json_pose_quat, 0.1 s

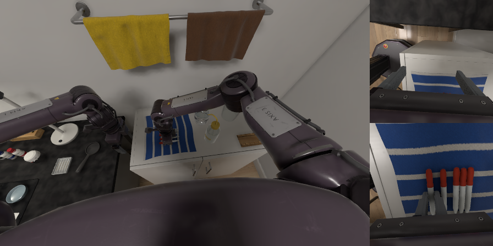R 433 52 370, -1 0 -100, 100 5 -1, 13. L 417 261 472, 0 0 -100, 100 0 0, 110. Base. Camera 126 -5 1039, 53 -6 -84, -11 -99 0
{"right": {"position": [0.433, 0.052, 0.370], "rotation": [0.002, -0.691, -0.723, 0.003], "gripper": 0.013}, "left": {"position": [0.417, 0.261, 0.472], "rotation": [0.001, 0.709, 0.706, -0.002], "gripper": 0.110}, "base": [0.000, 0.000, 0.000]}

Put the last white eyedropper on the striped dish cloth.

{"right": {"position": [0.439, 0.052, 0.366], "rotation": [0.001, -0.691, -0.723, -0.002], "gripper": 0.010}, "left": {"rotation": [0.000, 0.709, 0.706, -0.002]}}
